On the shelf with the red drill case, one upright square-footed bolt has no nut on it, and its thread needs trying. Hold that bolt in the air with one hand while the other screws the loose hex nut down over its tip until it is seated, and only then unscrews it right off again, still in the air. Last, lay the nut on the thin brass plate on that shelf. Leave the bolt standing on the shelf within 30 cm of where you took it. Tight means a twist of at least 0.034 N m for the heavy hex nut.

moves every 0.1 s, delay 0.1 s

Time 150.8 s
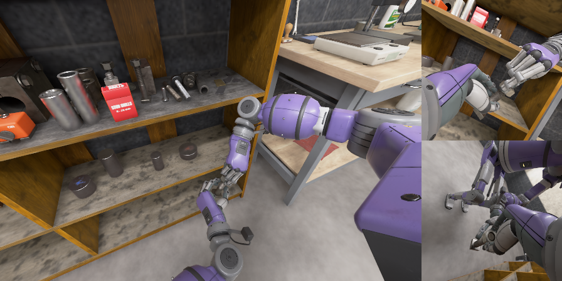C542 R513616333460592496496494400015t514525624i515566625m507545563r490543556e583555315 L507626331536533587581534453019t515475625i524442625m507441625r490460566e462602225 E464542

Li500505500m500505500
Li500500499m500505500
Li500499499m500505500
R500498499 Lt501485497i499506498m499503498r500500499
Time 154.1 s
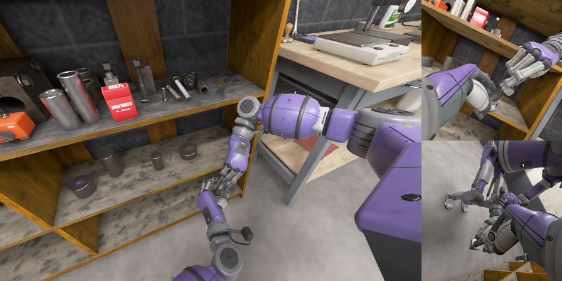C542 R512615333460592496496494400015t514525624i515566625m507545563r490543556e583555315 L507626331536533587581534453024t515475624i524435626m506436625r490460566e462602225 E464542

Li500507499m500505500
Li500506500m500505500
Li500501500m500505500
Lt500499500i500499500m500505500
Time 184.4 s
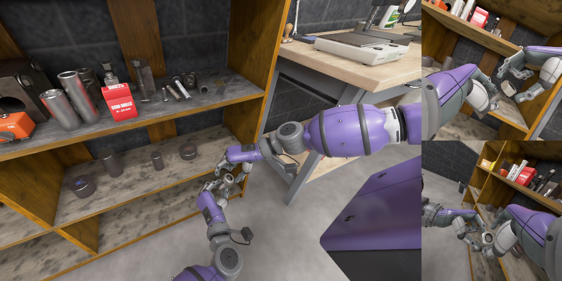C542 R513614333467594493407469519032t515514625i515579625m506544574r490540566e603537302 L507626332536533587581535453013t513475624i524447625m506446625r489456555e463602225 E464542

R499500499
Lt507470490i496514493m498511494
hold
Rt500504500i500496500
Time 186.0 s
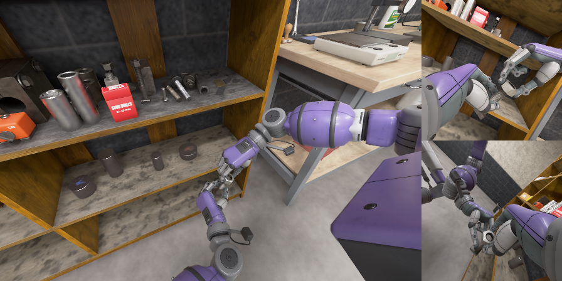C542 R513614332467594494428471437021t515518625i515564626m506544574r490540566e596548307 L507626332536533587581534453013t515475625i525447625m507446626r489456555e463602225 E464542

R501500500519444503500t500510499i501493498m500500498r500500498
R501500500520443503500t500514497i501489496m500500497r500500497 Lt507470489m498511494
R501500501520444502500t500512498i502488496m500500497
R501500501520444502500t501513498i502486496m500500497r500500497
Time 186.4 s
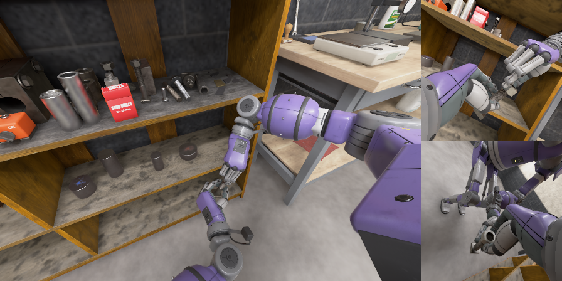C542 R513615332466594494487489402018t515521624i515564626m506544572r490540564e582556314 L507626332536533587581535453013t515475625i525446625m506446626r489456555e463602225 E464542

R500500501520445503500t501512498i502487496m500500497r500500497 Lt506470490i495515493m501509495
R500500501520444503500m500500497e487495508
R500500501520445503500m500500497r500501497
R500499501520444503500
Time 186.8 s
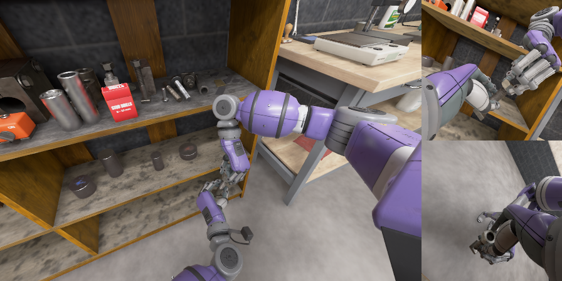C542 R513615332467594494568519429018t515521624i515564625m506544568r490540560e574557319 L507626332536533587581535453013t516474625i524446626m507447625r489456555e463602225 E464542

R500500501519444503500m500500497r500501497
R500500501519444503500
R499500501519445504500m500500497r500501498
R499499500520444504500
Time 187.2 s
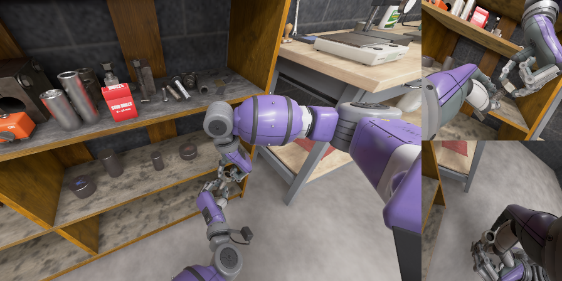C542 R514615333468594493594532505018t515521624i515564625m506544565r490542557e575554319 L507626332536533587581534453013t517474625i524445626m507447625r489456555e463602225 E464542

R499499500519445504500
R499499500516453503500
R499500500509472502500 Lt503471490
R499500499
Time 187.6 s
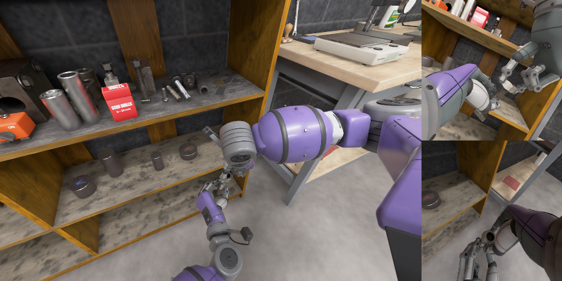C542 R513614333468595494564526572018t515521624i515564625m506544563r490542556e585550315 L507626332536533587581534453013t517474625i524445626m507447625r489456555e462602225 E464542

hold
hold
Rt501507499i501492498
Rt500501500i500499500
R500500500t500499500i500501500 Lt502471490m498509496
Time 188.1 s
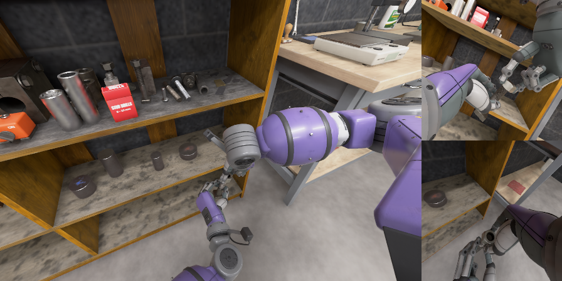C542 R513614333468595494562526574018t515521624i515565625m506544563r490542556e587549314 L507626331536533587581534453013t517474625i524445626m507447625r489456555e462602224 E464542

Rt500498500i500501500
Rt500498500i500501500
Rt500497500i500502500
Rt500493500i500510500m500500502r500499503
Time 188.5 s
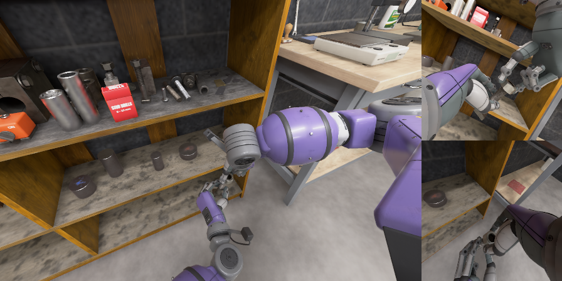C542 R513614333468594494562526574021t514519624i515567626m506544563r490542556e587549314 L507626332536533587581534453013t515474625i524445626m506446626r489456555e463602225 E464542

Rt501492500i501515499m500500506r500499505
Rt501496500i501510500r500499505
Rt501500500i500504500m500500506r500499506
R501500499502500500500t500502500m500500505r500499505
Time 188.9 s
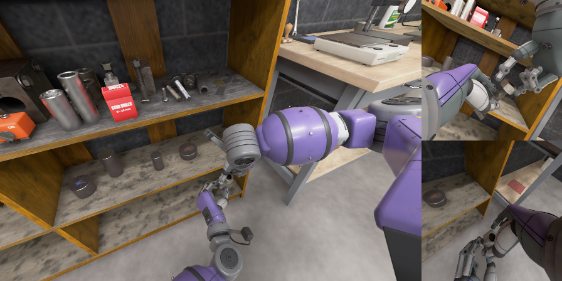C542 R513614333468594494562526574035t515513624i516580625m506544569r490541561e587549314 L507626332536533587581535453013t515474625i524445626m506446626r489456555e463602225 E464542

R501500497504501501500m500500504
R502501495505502502500i500499500
R501501497504502501500m500500501
R501500499499509500500
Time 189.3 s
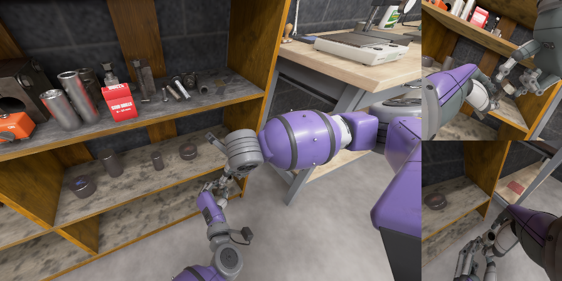C542 R514614332466594498563524574032t515514624i515580626m506544573r490540566e587550314 L507626332536533587581535453013t515474625i524445626m506446626r489456555e463602225 E464542

R500500500490528500500e483505509
R500500500483546500500
R499500500480555500500
R500500499480555500500
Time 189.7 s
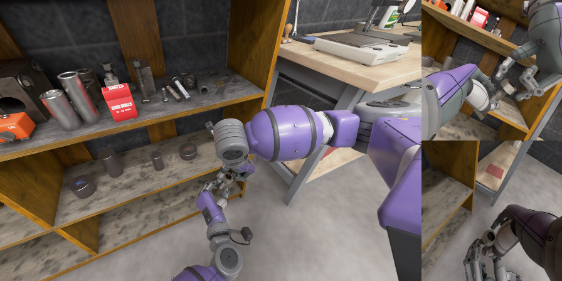C542 R514615332466594500588532535032t515514624i515579626m506544574r490540566e582552316 L507626332536533587581534453013t515474625i524445626m506446626r489456555e463602225 E464542

R500500499480555500500
R500499500480554500500e492504503
R500499500480555500500
R500499500480556500500
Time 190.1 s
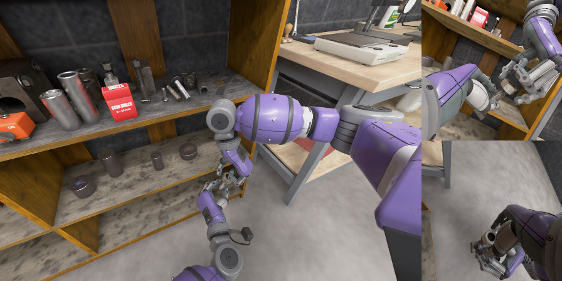C542 R514615332466594500583530453032t515514624i515579626m506544574r490540566e576555318 L507626332536533587581534453013t515474625i524446626m506446626r489456555e463602225 E464542

R500500499480554500500
R500500499480554500500
R500500499480555500500
R500500500480556500500
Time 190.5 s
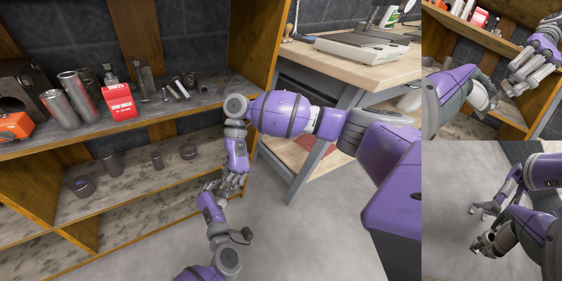C542 R514614332466594500523508403032t515514624i515579626m506544574r490540566e579556316 L507626332536533587581534453013t515474625i524446626m506446626r489456555e463602225 E464542

R500500500480556501500
R500500500480555501500
R500500499480555501500
R500500499480554500500
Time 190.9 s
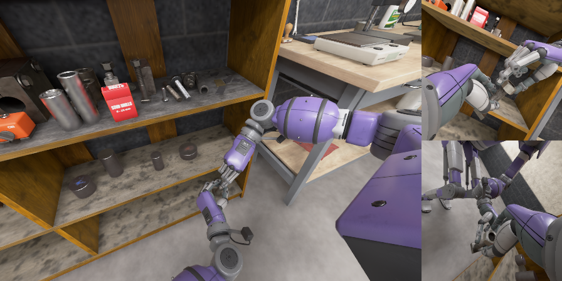C542 R513614332466594500447480417032t515514624i515579626m506544574r490540566e591553310 L507626332536533587581535453013t515474625i524446626m506446626r489456555e463602225 E464542

R500499499480554500500
R499499499481554501500
R499500499482553501500
R500501498484547500500
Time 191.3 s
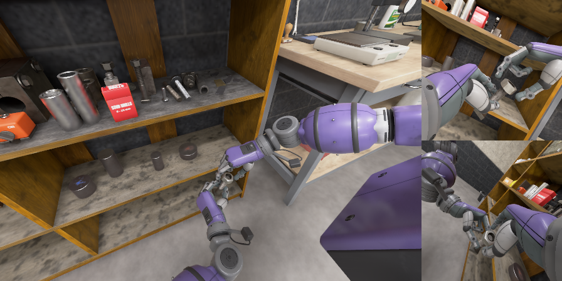C542 R513614332465594499407466486032t515514624i515579626m506544574r490540566e602541303 L507626332536533587581535453013t515474625i524446626m506446626r489456555e463602225 E464542

R501502498490527499500
hold
hold
R499499499
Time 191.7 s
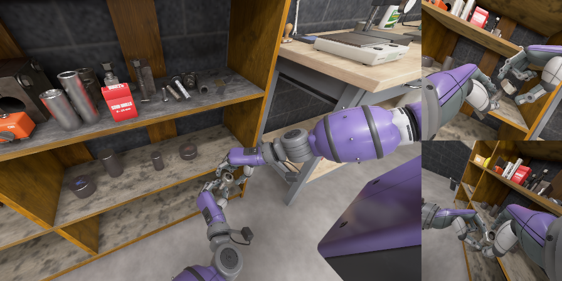C542 R514614332466594500408467522032t515514624i515579626m506544574r490540566e604533301 L507626332536533587581535453013t515474625i524446626m506446626r489456555e463602225 E464542

hold
Rt500501500i500499500
Rt500505500i500495500
R499499500
Rt500505500i500495500
R499500500t500504500i500494500
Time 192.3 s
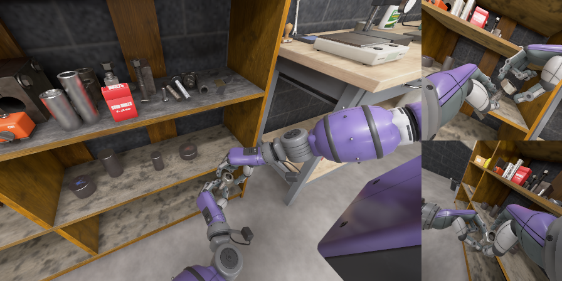C542 R513614332466594500408467521027t515518625i515576626m506544574r490540566e604533301 L507626332536533587581535453013t515474625i524446626m506446626r489456555e463602225 E464542

R499500500500501500500t500504500i500494500
R500500500500500500500t500504500i500494500
R499499499506484501500t500504500i500494500
R499499499514463501500t500505500i500494500
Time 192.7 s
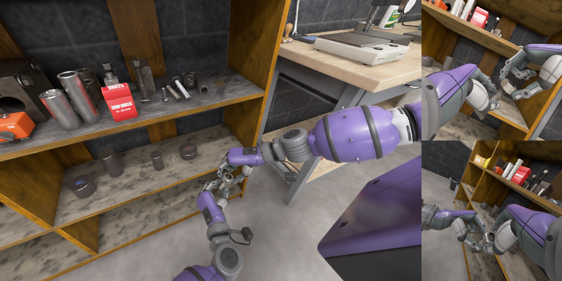C542 R513614332466594500408467521019t515522625i515569626m506544574r490540566e604533301 L507626332536533587581535453013t515474625i524445626m506446626r489456555e463602225 E464542

R501501500519449500500t500500499i500496500e488528510
R502501500520446499500t500506499i500495499
R501500500521443499500t500510498i501491497m500500498r500500498
R502501499520445499500t501515497i502489496m500500497r500500497
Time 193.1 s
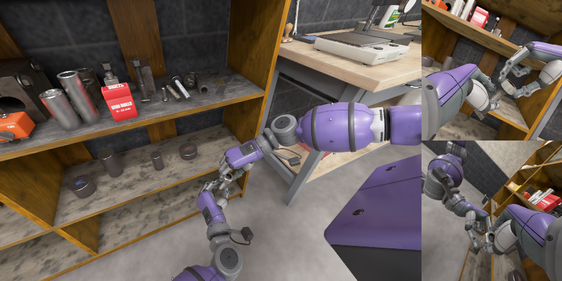C542 R513614332465594500412467466018t515522625i515566626m506544574r490540566e600543305 L507626331536533587581534453013t515474625i524445626m506446626r489456555e463602225 E464542

R501500500520444499500t500514497m500500497
R501500500520444499500m500500497r500500497
R500500500520444500500t500512497m500500497r500500497
R500500500520444500500m500500497
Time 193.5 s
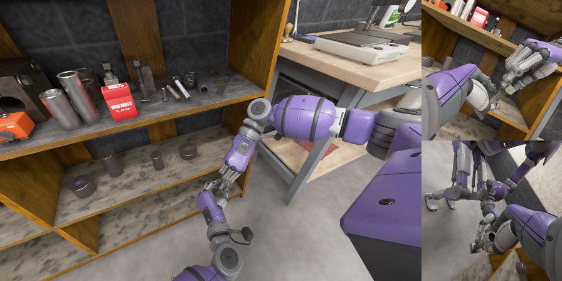C542 R514614331465594500474490404016t515523624i516566625m507544570r490540562e588554312 L507626331536533587581534453013t515474625i524445626m506446626r489456555e463602224 E464542

R500499500521443500500m500500497r500501497
R500499501521445499500 Lm500511494
R500499500521443499500m500500497r500501497
R500499500520443500500
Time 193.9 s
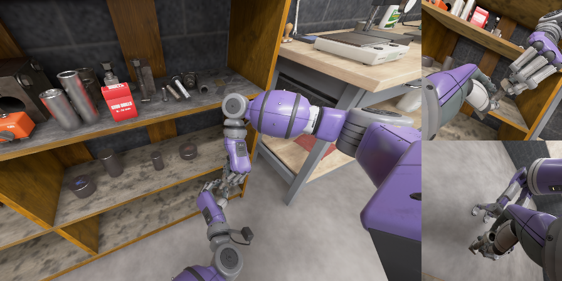C542 R514614332465594500549518414016t515524624i516566625m507544567r490541559e578556317 L507626331536533587581534453013t515474625i524446626m506446626r489456555e463602224 E464542

R500499500520444500500m500500497r500501498
R499499500520445500500
R499500500520444500500e509491498
R500500500520444500500
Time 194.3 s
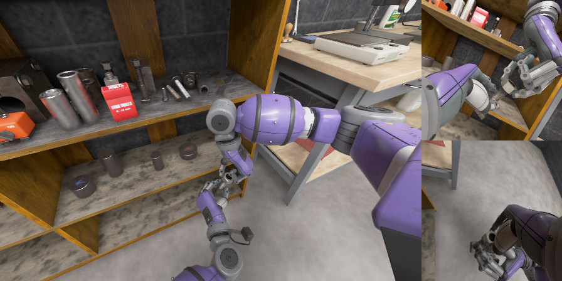C542 R514614332466594500592534482016t515524624i516566625m507544564r490542556e577556318 L507626331536533587581534453013t515474625i524446625m508446626r489456555e463602224 E464542

R500499500520445500500
R500499500520446500500
R499499500514460500500
R500499499507481501500 Lt506471490m497512493
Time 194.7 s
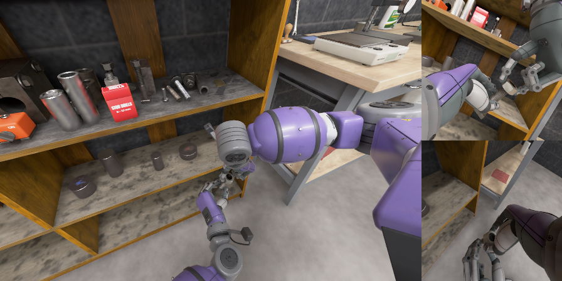C542 R514614332466594500575527561016t515524624i516566625m507544563r490542556e584551315 L507626332536533587581534453013t514474625i524446625m508446626r489456555e463602225 E464542

hold
R500500499
R500500499t501510498m500501499r500501500 Lm501510495
Rt500505499i500495499
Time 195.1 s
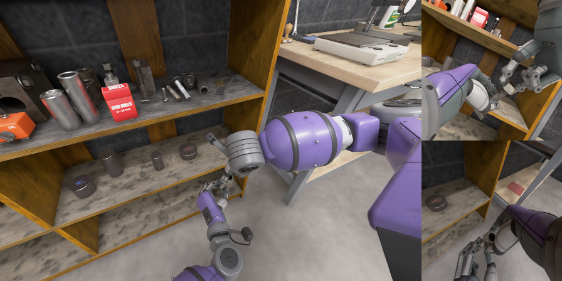C542 R514614332466594500563523574016t515524624i516566625m507544563r490542556e588550313 L507626331536533587581535453013t514474625i524446625m504446625r489456555e463602225 E464542

Rt500499500i500501500m500499500r500499500
Rt500499500i500501500m500499501r500499500 Lm499512494
Rt500498500i500501500
Rt500498500i500502500
